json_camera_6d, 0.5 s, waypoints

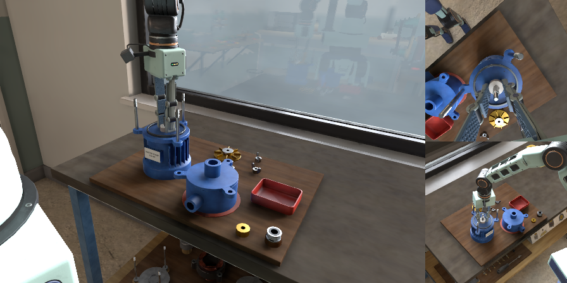R -117 -50 751, -4 90 43, -60 -37 71, 28. Base. Camera 423, 4 -90 -42
{"arm": {"position": [-0.117, -0.050, 0.751], "rotation": [-0.801, 0.233, -0.551, -0.597, -0.368, 0.713], "gripper": 0.028}, "base": [0.000, 0.000, 0.000]}

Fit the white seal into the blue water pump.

{"arm": {"position": [-0.117, -0.048, 0.752], "rotation": [-0.801, 0.231, -0.552, -0.598, -0.366, 0.714], "gripper": 0.043}, "base": [0.000, 0.000, 0.000]}
